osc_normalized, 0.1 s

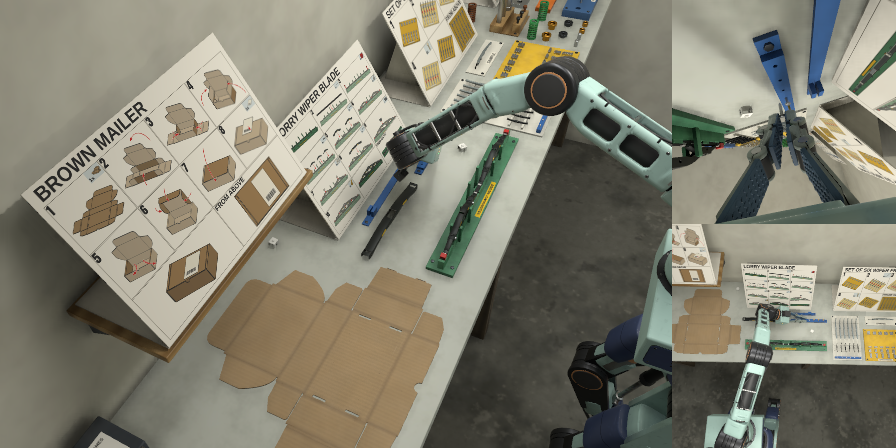R 648 -316 911, 5 -83 -55, 100 2 7, 7. Base. Camera 257 858 1926, 35 -58 -73, -89 -45 -7

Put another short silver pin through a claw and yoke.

[-0.076, 0.017, 0.034, 0.115, -0.106, -0.113, 1.00, 0.000, 0.000, 0.000]
